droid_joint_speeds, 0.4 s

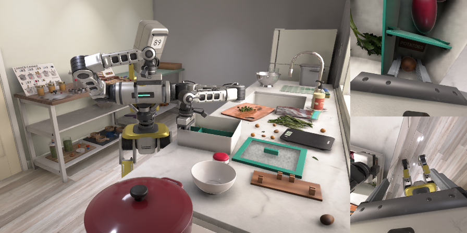R joints 125 8 -79 98 -53 98 -84, 276 39 215, 0 0 -100, 0 -100 0, 110. L joints 98 61 -90 135 97 -92 134, 308 204 21, 0 0 -100, 87 -49 0, 37. Torso joints 353. Base. Camera 1363 49 504, -94 9 -33, 10 100 0

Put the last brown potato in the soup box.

[0.00, 0.00, 0.00, 0.00, 0.00, 0.00, 0.00, 0.00, 0.00, 0.00, 0.00, 0.00, 0.00, 0.00, 0.00, 0.53, 0.000, 0.000, 0.000, 0.000]
